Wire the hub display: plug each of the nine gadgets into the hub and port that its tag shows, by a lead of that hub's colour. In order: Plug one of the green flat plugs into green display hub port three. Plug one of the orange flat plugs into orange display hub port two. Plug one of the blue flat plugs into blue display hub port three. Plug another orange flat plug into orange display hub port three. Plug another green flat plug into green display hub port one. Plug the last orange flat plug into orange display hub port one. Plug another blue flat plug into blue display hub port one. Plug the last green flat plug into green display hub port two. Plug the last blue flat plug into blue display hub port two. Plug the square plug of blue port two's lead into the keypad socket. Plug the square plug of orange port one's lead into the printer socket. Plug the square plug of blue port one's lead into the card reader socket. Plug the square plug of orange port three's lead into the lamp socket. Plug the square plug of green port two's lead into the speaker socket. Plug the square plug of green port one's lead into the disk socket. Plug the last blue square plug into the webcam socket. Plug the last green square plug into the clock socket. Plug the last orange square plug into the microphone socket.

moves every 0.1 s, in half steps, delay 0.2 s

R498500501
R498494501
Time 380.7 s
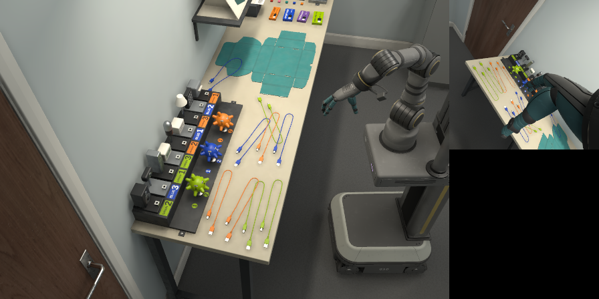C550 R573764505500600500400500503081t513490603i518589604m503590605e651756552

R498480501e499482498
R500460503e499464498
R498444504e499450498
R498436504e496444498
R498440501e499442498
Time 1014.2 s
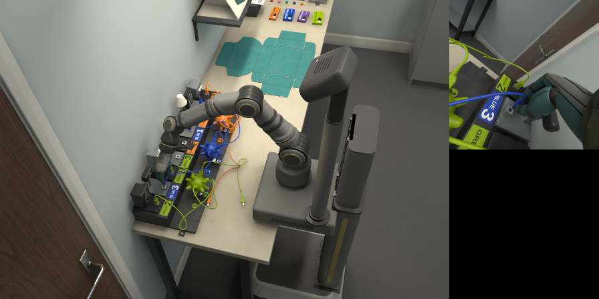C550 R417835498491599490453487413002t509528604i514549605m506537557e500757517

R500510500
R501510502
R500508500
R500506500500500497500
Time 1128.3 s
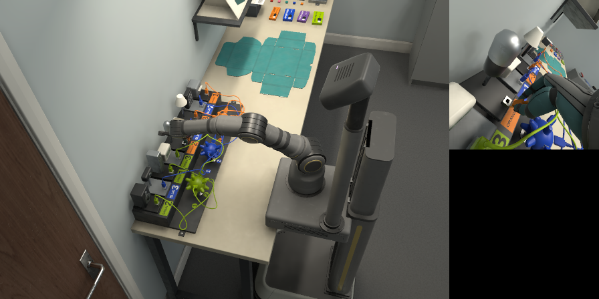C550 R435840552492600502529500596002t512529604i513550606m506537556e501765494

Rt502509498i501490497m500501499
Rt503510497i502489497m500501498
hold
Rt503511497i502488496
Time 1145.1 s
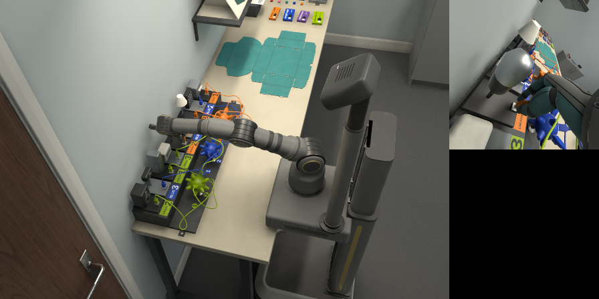C550 R430840554493600501553503585000t507530604i515548606m506538553e493777500

R500504503501498512500i501490496
R500504500502498513500i502490497
R498504501505498514500t507510498
R498504501504498512500i501490497m500500501
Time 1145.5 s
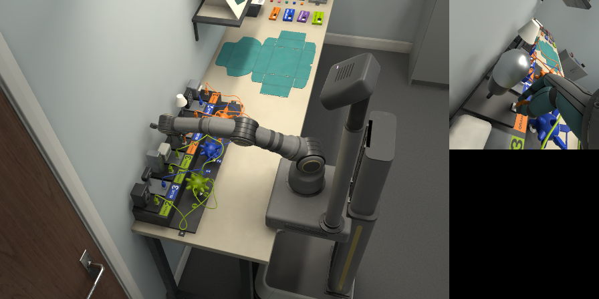C550 R430840554489599500552506585001t507530604i514548606m506538553e494775500

R497504502502498506500
R497506502499500498500
R495506504495500494500
R495506504494500492500m500500501
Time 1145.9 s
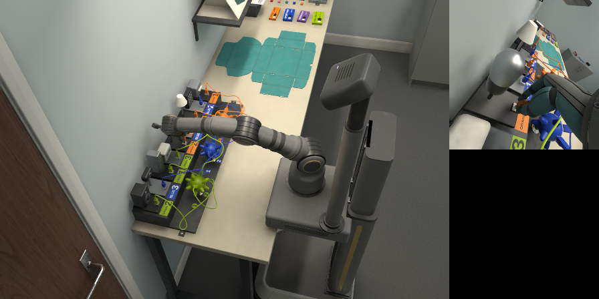C550 R430840554484599502551507586001t507530605i513549606m506538553e496772498

R497506502495498494500
hold
Ri501490497
hold
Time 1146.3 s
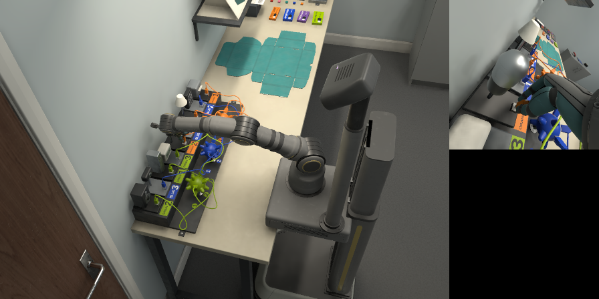C550 R430840554488599499551507586001t507530605i513549606m506538553e495773499

hold
R498504501499500498500t506512497i502488496
R498504501498500497500
R498504501496500495500i502487496m499500500
R498502501495500494500
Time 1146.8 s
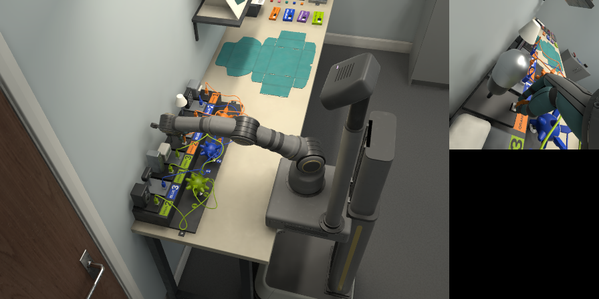C550 R430840554488599499551507586001t507530605i513549606m506538553e494774500

R500502503495500494500
R500502503495500494500
R501504502496504495500
hold
